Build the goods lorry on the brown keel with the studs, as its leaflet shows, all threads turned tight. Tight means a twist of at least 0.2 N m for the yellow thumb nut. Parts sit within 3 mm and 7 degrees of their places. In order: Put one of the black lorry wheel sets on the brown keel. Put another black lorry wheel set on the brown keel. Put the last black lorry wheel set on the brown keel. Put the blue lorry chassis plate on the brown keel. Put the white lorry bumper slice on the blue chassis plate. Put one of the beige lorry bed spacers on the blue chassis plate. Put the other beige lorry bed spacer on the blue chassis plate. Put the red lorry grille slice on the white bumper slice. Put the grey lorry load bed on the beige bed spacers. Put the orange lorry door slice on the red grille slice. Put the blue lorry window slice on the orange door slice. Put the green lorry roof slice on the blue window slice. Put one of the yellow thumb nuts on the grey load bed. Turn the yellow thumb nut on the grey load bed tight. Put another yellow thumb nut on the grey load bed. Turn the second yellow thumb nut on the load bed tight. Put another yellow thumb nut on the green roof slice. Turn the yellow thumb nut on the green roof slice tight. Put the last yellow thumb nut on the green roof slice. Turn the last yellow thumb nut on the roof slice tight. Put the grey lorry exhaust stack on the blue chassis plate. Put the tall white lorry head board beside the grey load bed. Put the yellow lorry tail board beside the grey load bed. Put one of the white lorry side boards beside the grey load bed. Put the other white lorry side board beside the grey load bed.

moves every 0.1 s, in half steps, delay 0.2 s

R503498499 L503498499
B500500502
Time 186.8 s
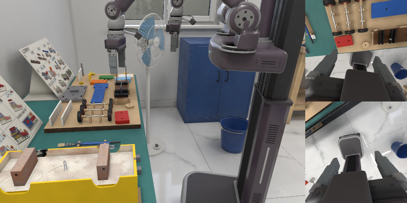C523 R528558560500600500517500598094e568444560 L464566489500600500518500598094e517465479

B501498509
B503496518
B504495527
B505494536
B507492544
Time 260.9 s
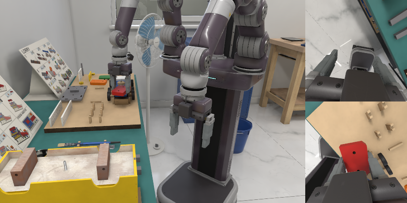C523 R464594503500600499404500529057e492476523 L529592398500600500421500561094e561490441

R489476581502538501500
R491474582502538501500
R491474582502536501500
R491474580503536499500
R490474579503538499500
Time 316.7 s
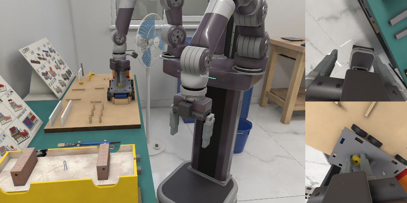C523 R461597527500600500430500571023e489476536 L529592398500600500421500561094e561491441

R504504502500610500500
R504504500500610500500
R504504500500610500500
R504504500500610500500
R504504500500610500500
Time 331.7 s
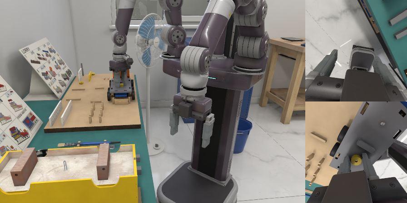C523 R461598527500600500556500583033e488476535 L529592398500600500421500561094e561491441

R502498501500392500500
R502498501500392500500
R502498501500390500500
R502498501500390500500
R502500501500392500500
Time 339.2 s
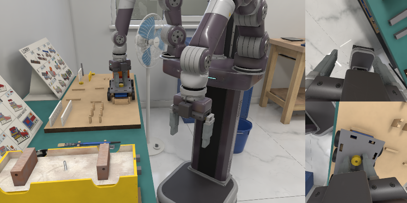C523 R461598527500600500423500436033e487476535 L529592398500600500421500561094e561491441

R502498501499406502483
R502498501499482502500
R500500500500562500500
R502500501500600500500
R502500501500608500500
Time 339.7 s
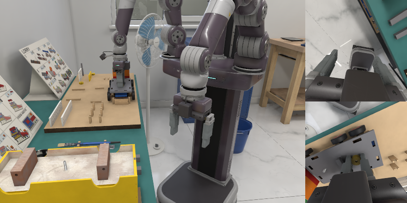C523 R461598527500600500487500401024e487476535 L529592398500600500421500561094e561491441

R502500501500608500490
R502500501500606500500
R502500501500606500500
R502500501500606500500
R502500501499606502500
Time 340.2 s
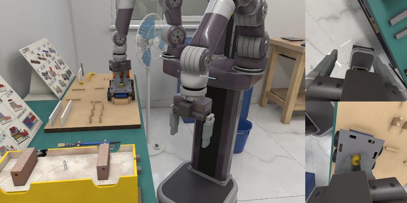C523 R461598527500600500411500455023e487476535 L529592398500600500421500561094e561491440

R502500501499608502500
R502500501500608500500
R502500501499606502500
R502500501499606502500
R502500501499606502500
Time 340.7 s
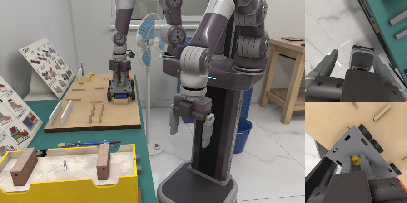C523 R461598527500600501414500551023e487476535 L529592398500600500421500561094e561491441

R502500501499608502500
R502500501499608502500
R502500501500606500500
R502500501500606500500
R502500501499608502500
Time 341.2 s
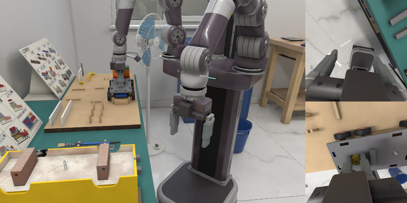C523 R461598527500600500496500600023e487476535 L529592398500600500421500561094e561491441

R502500501499608502500
R502500501498608499500
R502500501498610499500
R502500501500612500500
R502500501500612500500
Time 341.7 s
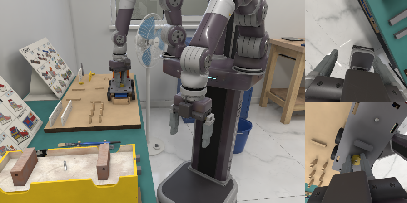C523 R461598527500600500581500559023e487477535 L529592398500600500421500561094e561491440

R502500501500612500490
R502498501499604502500
R502498501499564502500
R502498501500524500500
hold
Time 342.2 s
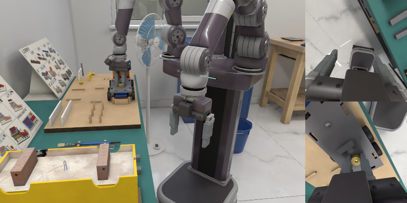C523 R461598527500600500593500464025e487477535 L528592398500600500421500561094e561491441

hold
hold
hold
R502498501500532500500
R502498501500556500500
R502498501500542500500
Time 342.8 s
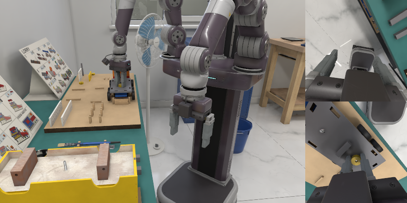C523 R461598527500600500588500453025e487477535 L528592398500600500421500561094e561490441

hold
R502498501500504500500
hold
R502498501500502500510
R502498501500502500509
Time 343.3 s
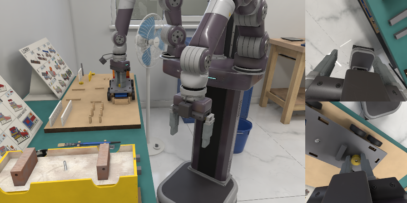C523 R461598527500600500574500433025e487477535 L529592398500600500421500561094e561490441

hold
hold
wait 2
R502482501
R502464501
R502440501
